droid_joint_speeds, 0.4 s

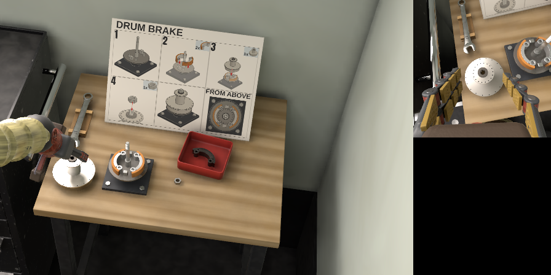R joints -21 -24 39 117 -1 15 9, 490 173 133, 50 18 -85, 24 -97 -7, 76. Torso joints 100. Base. Camera -323 -588 1447, 60 28 -75, 49 -87 7

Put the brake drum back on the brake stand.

[-0.01, 0.01, 0.07, 0.04, -0.08, -0.16, -0.17, 0.43, 0.000, 0.000, 0.000, 0.000]
